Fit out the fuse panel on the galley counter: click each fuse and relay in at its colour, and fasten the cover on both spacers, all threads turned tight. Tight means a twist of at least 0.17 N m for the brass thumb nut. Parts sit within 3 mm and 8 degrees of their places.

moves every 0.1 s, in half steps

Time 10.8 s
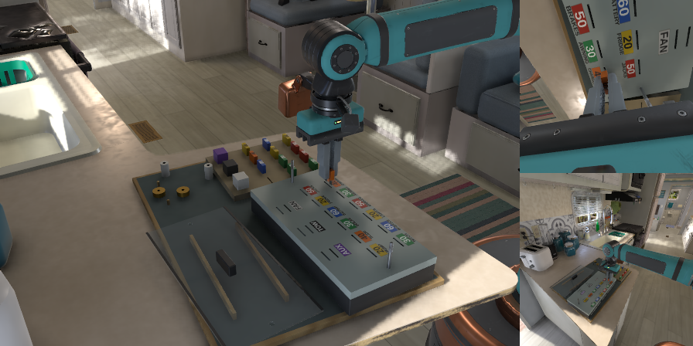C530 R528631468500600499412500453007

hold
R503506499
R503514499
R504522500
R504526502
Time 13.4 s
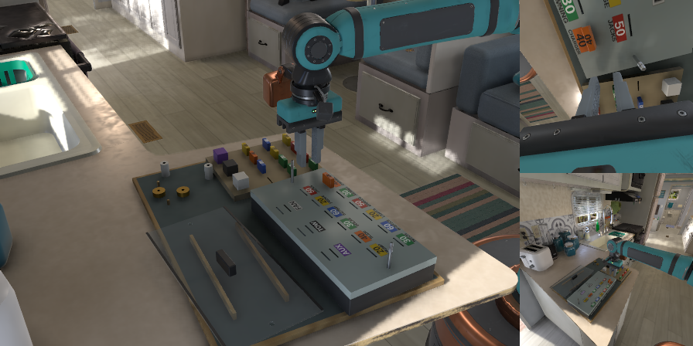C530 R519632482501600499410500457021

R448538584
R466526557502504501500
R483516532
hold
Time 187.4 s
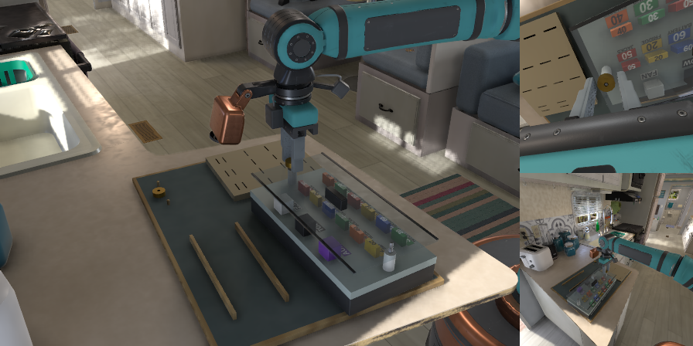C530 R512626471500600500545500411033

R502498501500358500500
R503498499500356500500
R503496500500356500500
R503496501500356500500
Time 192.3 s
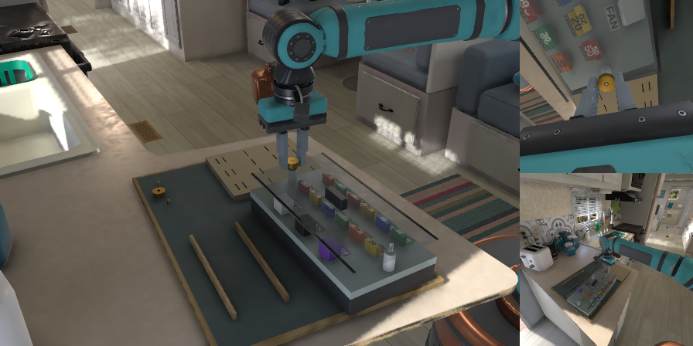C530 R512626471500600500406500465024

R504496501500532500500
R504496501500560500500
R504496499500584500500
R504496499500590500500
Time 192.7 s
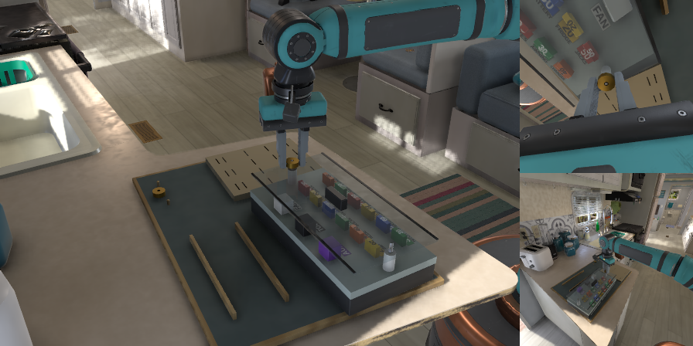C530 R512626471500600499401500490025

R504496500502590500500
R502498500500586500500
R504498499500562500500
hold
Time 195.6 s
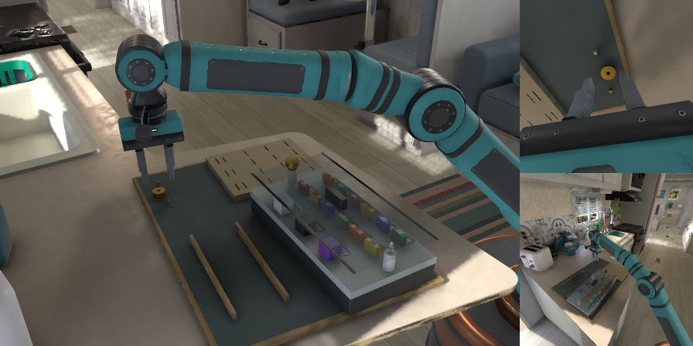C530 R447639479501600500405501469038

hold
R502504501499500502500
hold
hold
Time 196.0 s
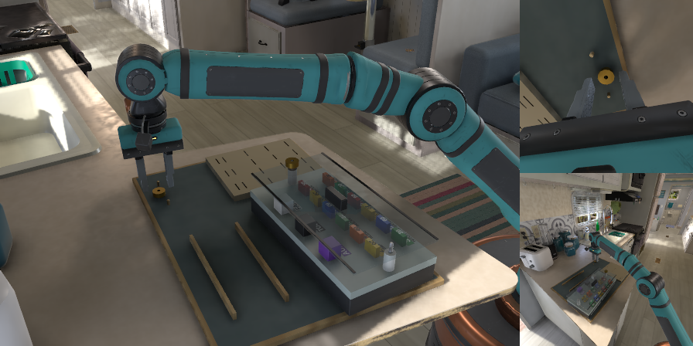C530 R447642479500600500405500468038

hold
R504508499
R504518499
R504522499
R504518499
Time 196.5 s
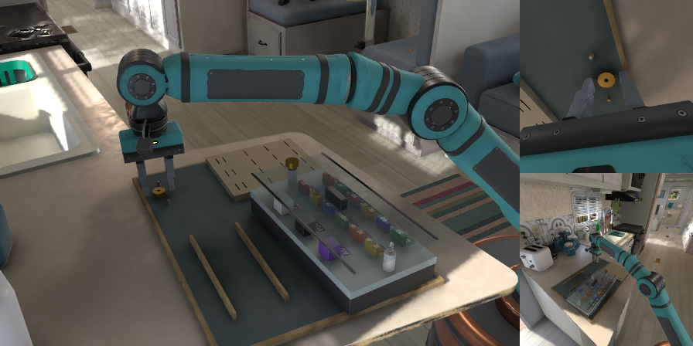C530 R447645479500600500405500468038

R504510499
hold
hold
R502498501500500500462
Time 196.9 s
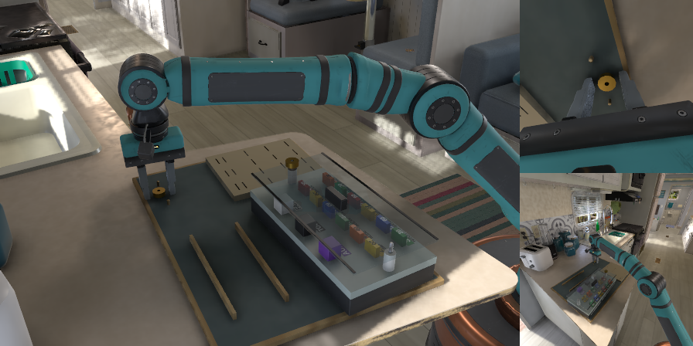C530 R447646479500600500405500468038

hold
hold
hold
R503492499
R508466496500498500500
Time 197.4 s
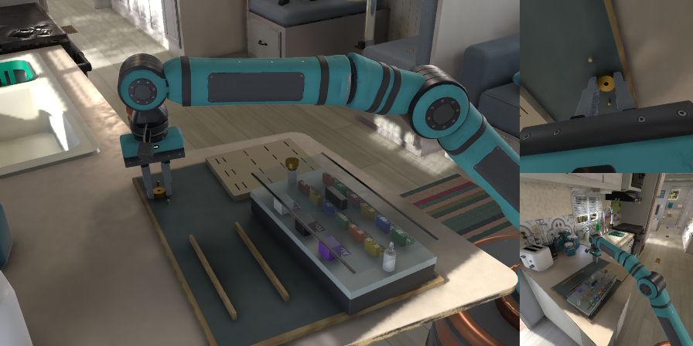C530 R447647479500600500405500468023

R516438490500494500500
R540416475499484502500
R566414457499472502500
R588430441500462500500
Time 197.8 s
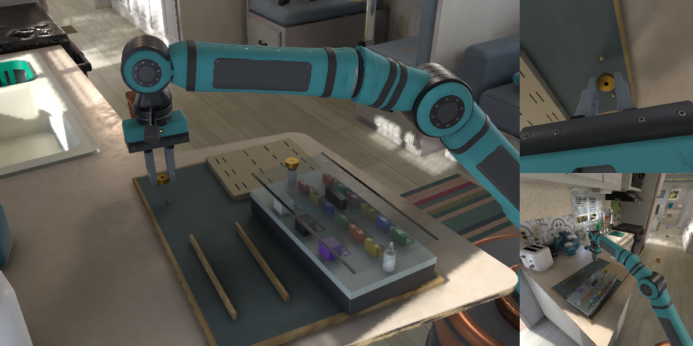C530 R452636476500600500408500461023

R600450431500456500500
R604470428500452500500
R606478427500452500500
R607478427500452500500
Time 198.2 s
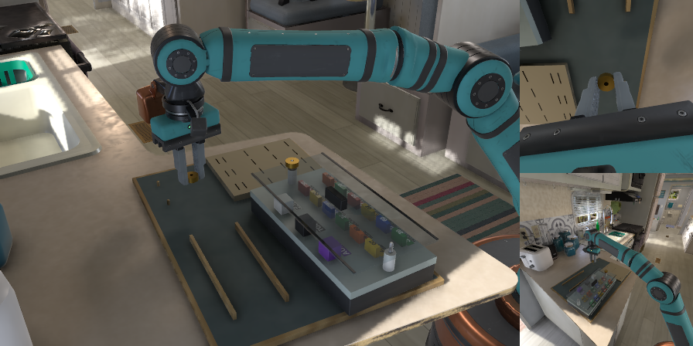C530 R466630466500600500419500441023

R606478426500452500500
R607478426500452500500
R607478427500452500500
R606478427500452500500
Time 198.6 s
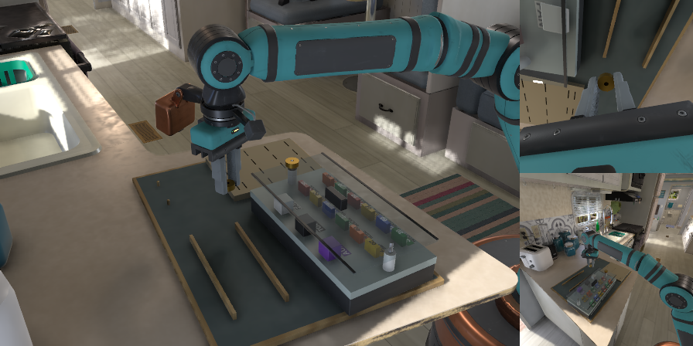C530 R485627452500600501441500419023

R606478428500452500500
R607478426499452498500
R607480428497452499500
R606480427497452499500
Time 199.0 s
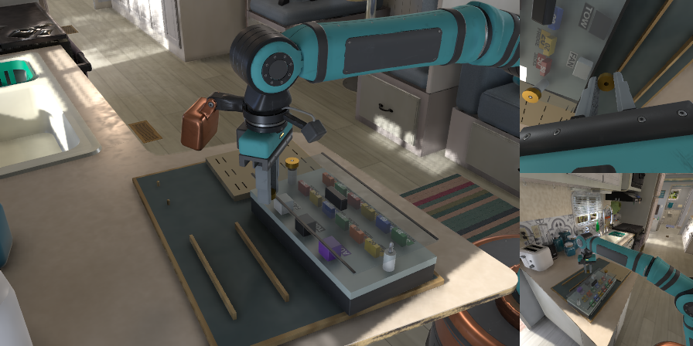C530 R501624441500600501463501407023

R606478428498452501500
R606478426500452500500
R607478427500454500500
R607478427500454500500
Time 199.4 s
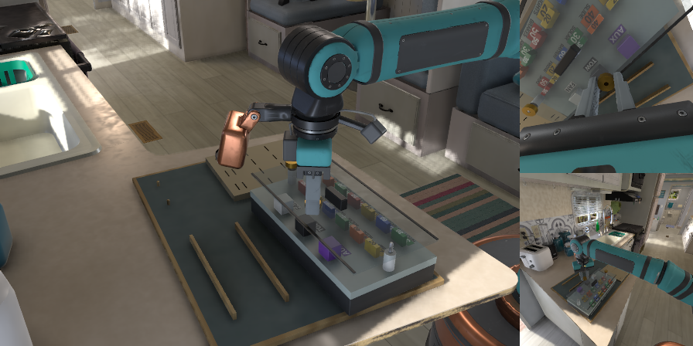C530 R520620427500600500494500400023

R605480427500454500500
R606484426498452500500
R601492429498454498500
R585508443498462498500
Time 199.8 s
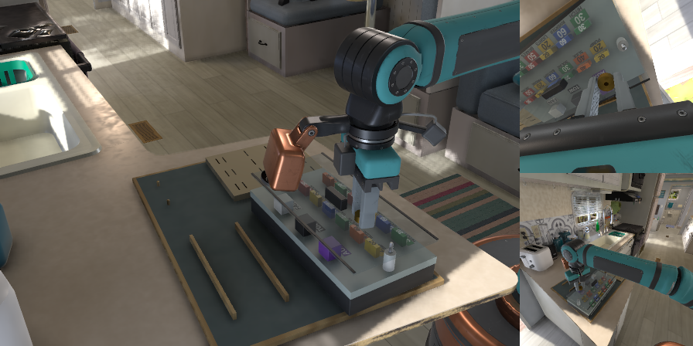C530 R537618415500600500521500402023

R562522460500474498500
R535522478500486500500
hold
hold
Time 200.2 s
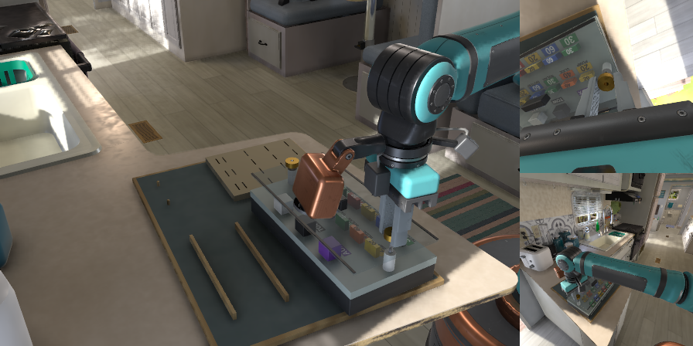C530 R545622410500600500532500405023

hold
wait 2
R500502500
R499506502
R499508502
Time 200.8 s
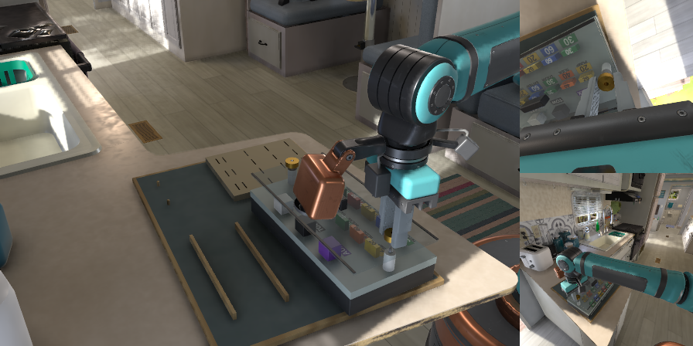C530 R545622409500600500532500405023

R501510503
R502514501
R502518501
R502514501
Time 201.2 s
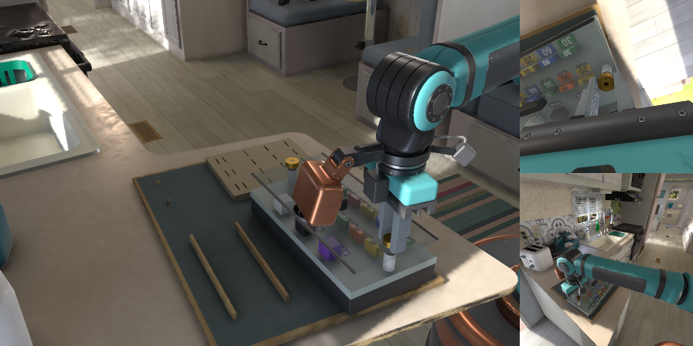C530 R545625410500600500532500405023

hold
R502504501500498500500
hold
hold
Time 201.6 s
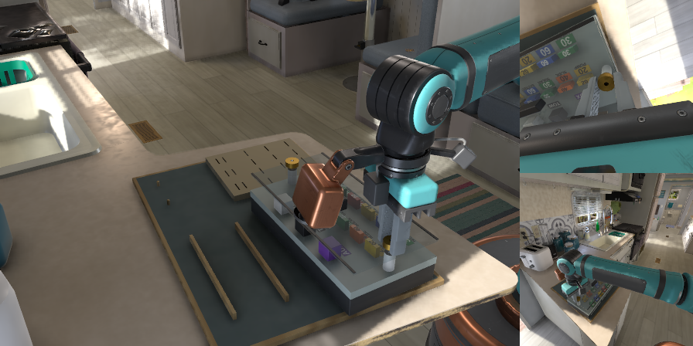C530 R545625410500600500533500406023

hold
R502504501500542500500
R502504501500582500500
R502504501500616500500
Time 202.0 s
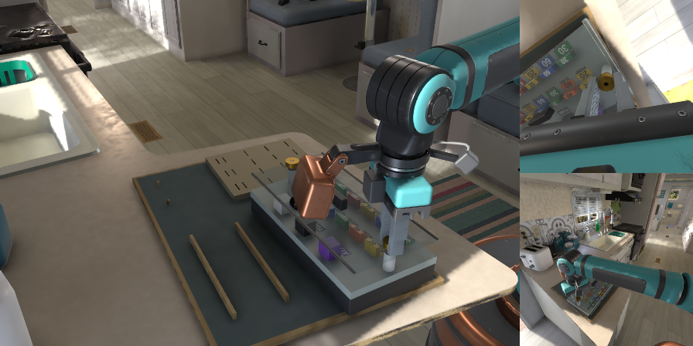C530 R545625410500600500507500400023

R502504500500626500500
R502504500500628500500
R502504500500628500500
R501504502500628500500
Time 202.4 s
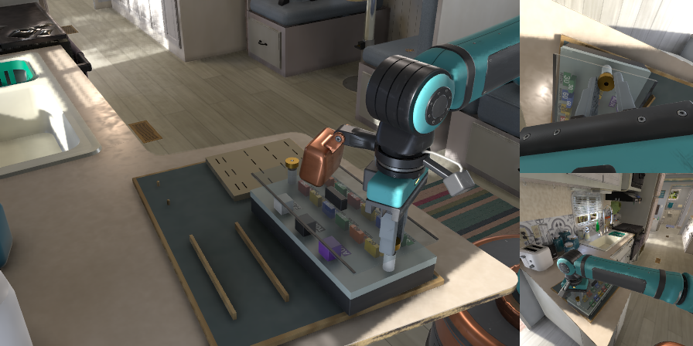C530 R545625410500600500439500421023

R501504502500630500500
R501504501500630500500
R502504501500630500500
R502504501500628500500
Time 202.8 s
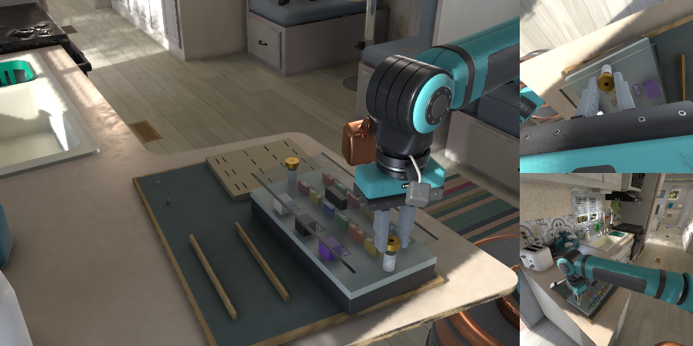C530 R545625410500600500401500483023

R502504501500628500500
R502504500500628500500
R500504500500622500500
R500504500500588500500
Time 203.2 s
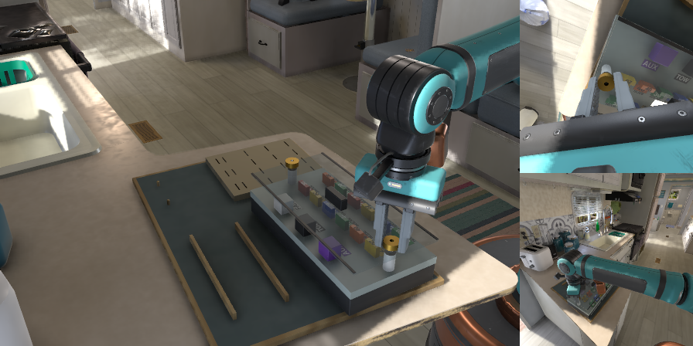C530 R545625410500600500415500552023

R500504500500548500500
R500504500500518500500
hold
hold
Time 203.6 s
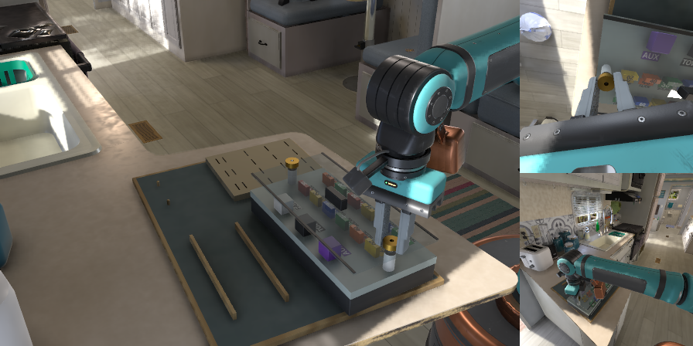C530 R545625410500600500422500563023

hold
R500504500500500500510
hold
hold
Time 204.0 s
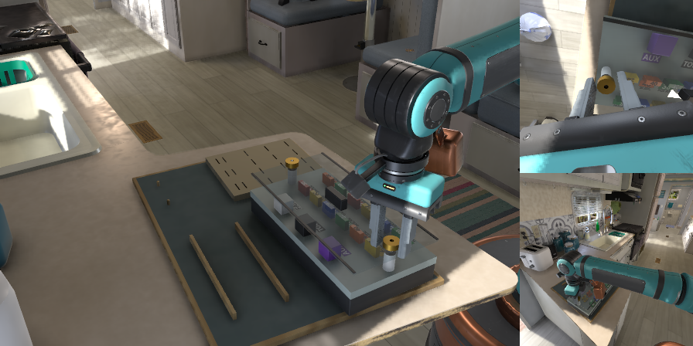C530 R544626409500600500422500563033

hold
R504496502500476500500
R504496502500432500500
R503498500500390500500
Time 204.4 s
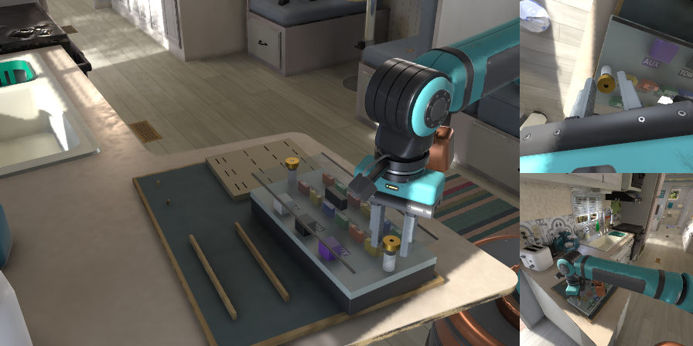C530 R545626409500600500411500546033

R501496502500366500500
R501498502500358500500
R502498502500356502500
R502498500500356502500
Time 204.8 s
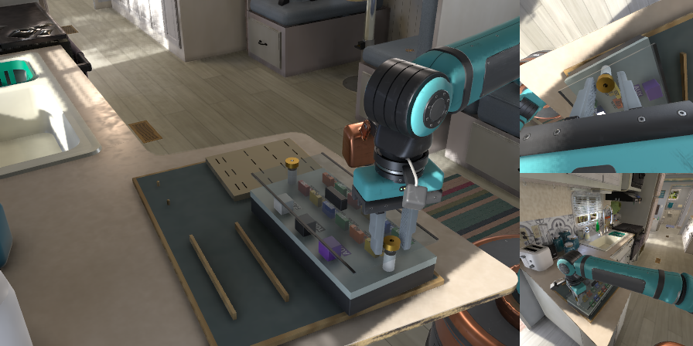C530 R545626410501600500403501477033

R504496501500356502500
R502496501500356500500
R502498501500356500500
R501498502500356500500
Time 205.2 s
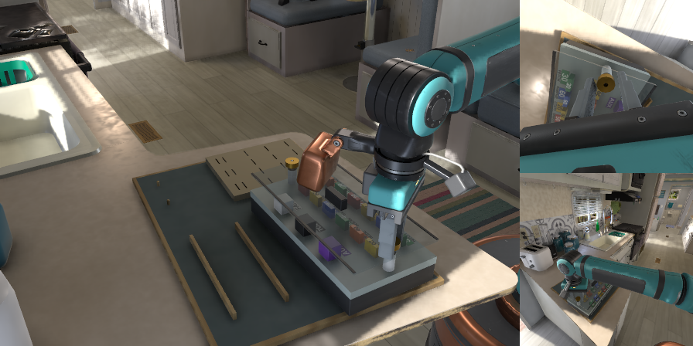C530 R545626410500600500462500408033

R503498501500356500500
R502496501500356500500
R502496502498356500500
R502498500498356500500
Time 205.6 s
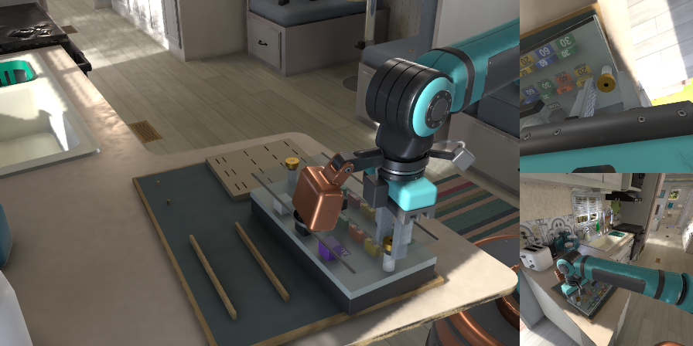C530 R545626410500600500543500410033

R502498501498356499500
R502498501500356500500
R501498501500356500500
R503498500500356500500
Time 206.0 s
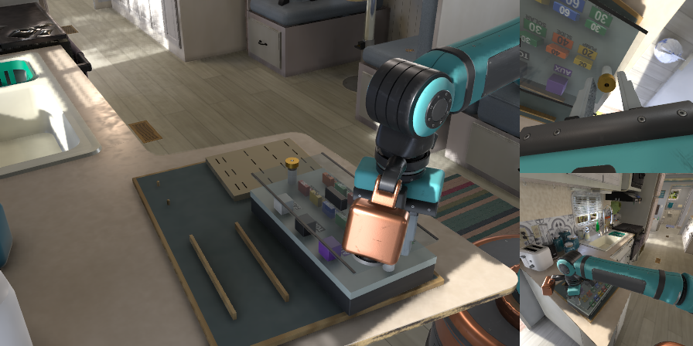C530 R545626410500600500592500461033

R503498501500356500500
R502496502500356500500
R502496502500356500500
R502496500500358498500
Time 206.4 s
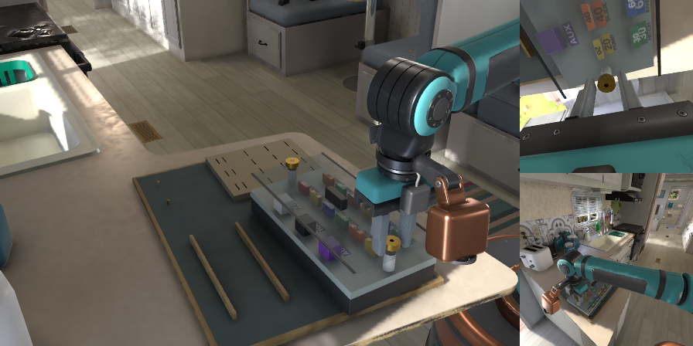C530 R545626410499600500591501542033

R502498501501358498500
R502498501501356498500
R501498502500356500500
R503498501500356500500
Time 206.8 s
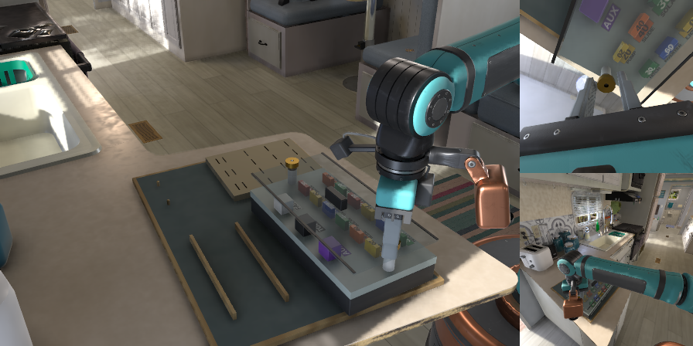C530 R545626410500600500530500595033

R502498499500356500500
R502498500500380500500
R502498500500426500500
hold
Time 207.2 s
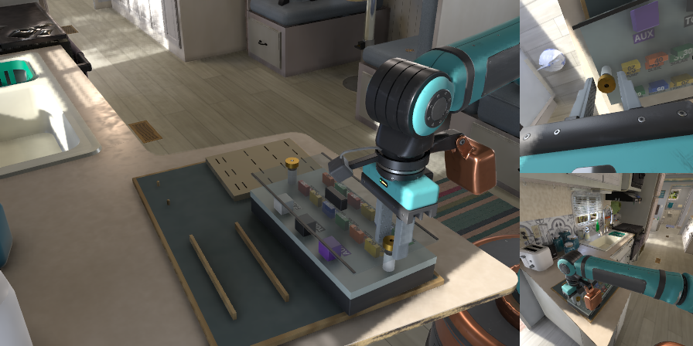C530 R545626409500600499459501591033

R502496501502492501500
hold
hold
R502498501500500500467
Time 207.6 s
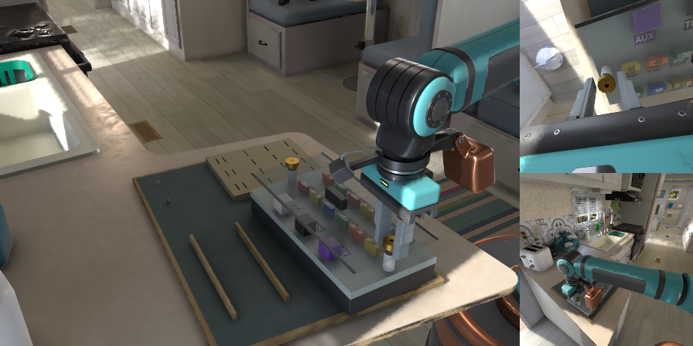C530 R545626409500600500457500590033

hold
hold
hold
R502498501500526500500
R502498501500570500500
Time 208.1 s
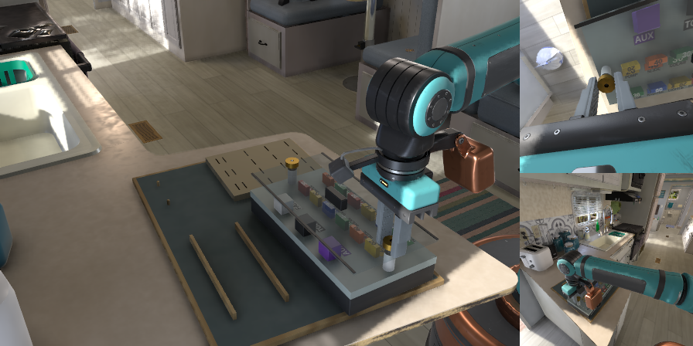C530 R545626409500600500457500590024

R502498501500610500500
R502498501500634500500
R502498500500642500500
R502498500500644500500
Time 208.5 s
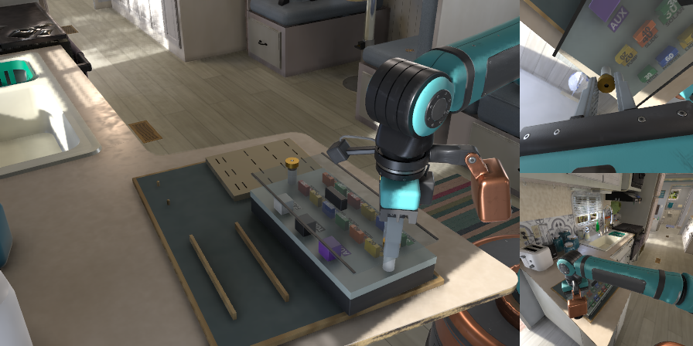C530 R545626410500600500517500599024

R502498501500644500500
R503498501498644501500
R503498500498644501500
R503498500499644502500
